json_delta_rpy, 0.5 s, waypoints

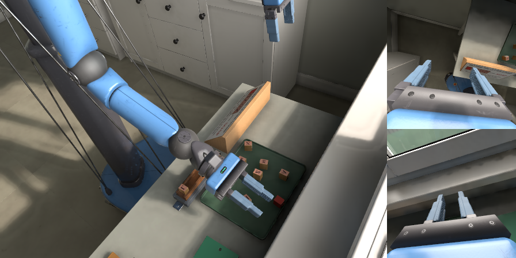R 451 -508 127, 74 -61 -29, -65 -76 -7, 34. L 582 1 230, 14 -9 -99, -57 -82 -1, 94. Base. Camera 400 -796 737, -12 64 -75, 99 1 -16

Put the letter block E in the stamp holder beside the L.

{"right": {"position": {"x": 17.0, "y": 13.4, "z": -6.3}, "rotation": {"roll": -5.1, "pitch": 7.7, "yaw": 19.3}}, "base": {"forward": 0.0, "left": -0.2, "turn_left": 0.0}}
